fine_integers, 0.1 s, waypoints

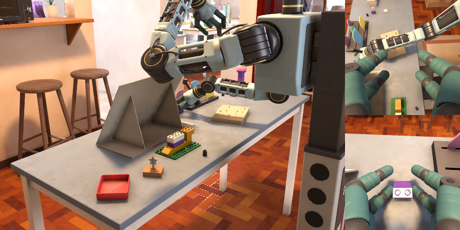R 673 -171 834, 78 5 -63, 7 -100 0, 26, tips 19 -21 131, 19 21 131, -19 22 132, -19 -22 132. L 384 -21 1234, -4 -71 -71, -100 5 1, 44, tips 19 30 131, 19 -30 131, -19 -30 131, -19 30 131. Base. Camera -325 1104 1353, 60 -73 -33, -78 -63 -1
67287,-17140,83415,-28072,-1045,-13413,2551,1858,-2092,13076,1857,2078,13114,-1857,2213,13166,-1857,-2225,13163,38390,-2072,123391,17108,-17913,6982,4383,1857,3009,13136,1857,-2994,13134,-1857,-2974,13087,-1857,2970,13108,0,0,0

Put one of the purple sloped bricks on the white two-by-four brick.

67287,-17140,85415,-28106,-1100,-13355,2593,1858,-2115,13081,1857,2116,13123,-1857,1729,12974,-1857,-1623,12957,38398,-2065,123404,17095,-17823,7052,4361,1857,3013,13132,1857,-3002,13127,-1857,-2927,13162,-1857,2943,13105,-52,-80,0
